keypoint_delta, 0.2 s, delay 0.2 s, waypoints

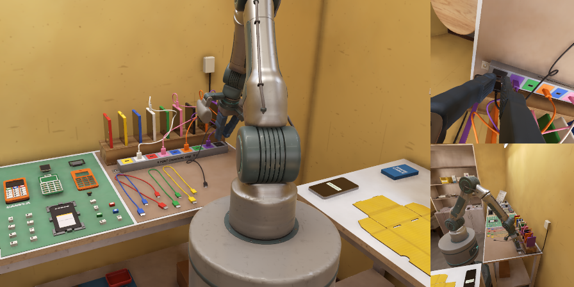R 29 551 1378, -20 95 25, -86 -5 -51, 14. Base. Camera 622, 1 39 92, 100 -3 0

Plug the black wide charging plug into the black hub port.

R501514500487499494509501506 B500500501
